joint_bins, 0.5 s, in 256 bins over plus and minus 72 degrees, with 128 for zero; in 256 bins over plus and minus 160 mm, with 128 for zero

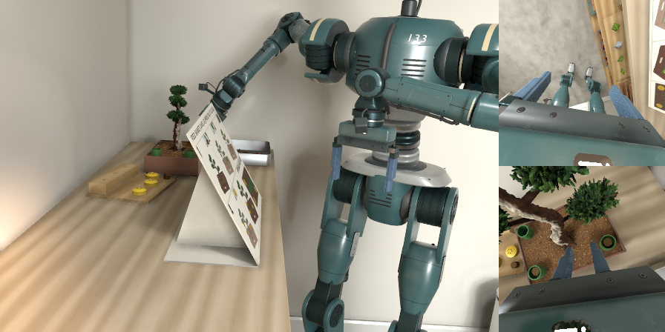R joints 71 138 -117 121 28 -37 90, 97 -651 972, 22 -57 -79, -92 -39 2, 32. L joints 72 27 -80 116 -103 98 -94, 361 59 1019, 0 0 -100, 0 -100 0, 110. Torso joints 497. Base. Camera 1340 447 1317, -79 -55 -26, -58 81 5

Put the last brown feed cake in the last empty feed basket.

141 96 131 136 129 85 152 74 128 128 128 128 128 128 128 255 128 128 128 128
